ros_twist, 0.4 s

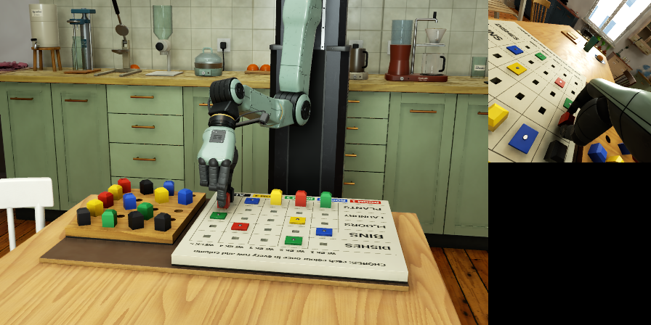R 576 -101 62, 2 0 -100, 100 6 2, 10, tips 19 35 148, 21 74 150, 8 54 76, -13 51 68. Camera 1775 248 463, -94 -23 -25, -24 97 1

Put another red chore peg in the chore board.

twist: {linear: {x: 0.000, y: 0.000, z: -0.013}, angular: {x: 0.00, y: 0.00, z: 0.00}}
gripper: {position: 0.011}
thumb: {thumb_x: -0.004, thumb_y: -0.037, thumb_z: 0.010}
index: {index_x: -0.005, index_y: 0.037, index_z: 0.011}
middle: {middle_x: 0.000, middle_y: 0.000, middle_z: 0.000}
ring: {ring_x: 0.000, ring_y: 0.000, ring_z: 0.000}
